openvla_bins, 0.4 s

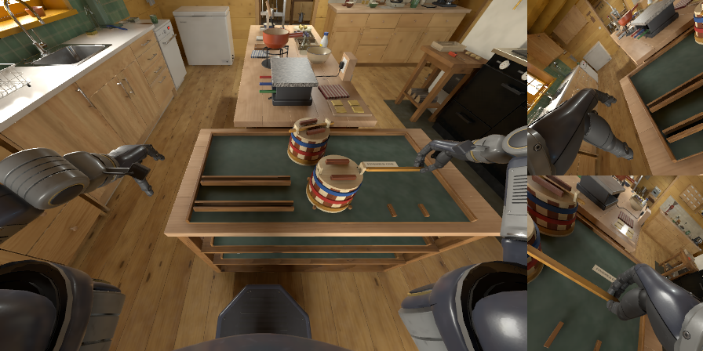R 532 -30 591, -5 60 80, -1 -80 60, 7, tips 15 34 124, 23 57 125, 6 57 125, -10 42 56, -22 41 51. L -306 -5 490, -1 45 90, 5 89 -44, 95, tips 16 8 124, 24 -102 126, 7 -102 125, -10 -40 66, -21 -39 59. Base. Head 0 52. Camera 617, 0 -62 -78

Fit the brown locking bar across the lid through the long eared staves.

122 129 128 128 128 128 0 128 128 128 128 128 128 128 128 128 128 128 128 128 128 128 128 128 128 128 128 128 251 128 128 128 128 128 128 128 128 128 128 128 128 128 128 128 128 128 128 128 128
